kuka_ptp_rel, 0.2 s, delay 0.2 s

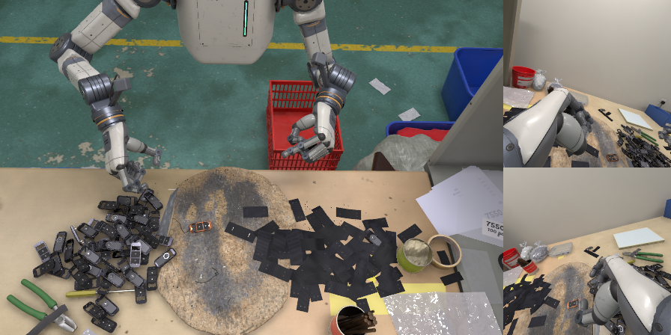R joints 15 51 -11 123 53 -54 72, 482 -148 171, 25 75 -62, 95 -31 1, 29, tips 16 17 107, 16 78 108, 6 43 75, -10 40 66, -21 39 60. L joints -1 19 13 135 49 -57 46, 447 135 217, 43 -80 -42, -90 -34 -27, 0, tips 21 -44 80, 17 -48 125, 6 -44 75, -10 -40 67, -22 -39 60. Torso joints 490. Camera 962 14 980, -53 5 -85, 2 100 5

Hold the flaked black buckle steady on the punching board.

R: PTP_REL {A1 5.73, A2 -3.80, A3 -6.84, A4 -5.06, A5 -1.78, A6 -2.25, A7 -6.09}
R: GRIP(29.2)
L: PTP_REL {A1 -1.09, A2 -2.49, A3 -6.97, A4 0.67, A5 -10.29, A6 1.77, A7 -1.94}
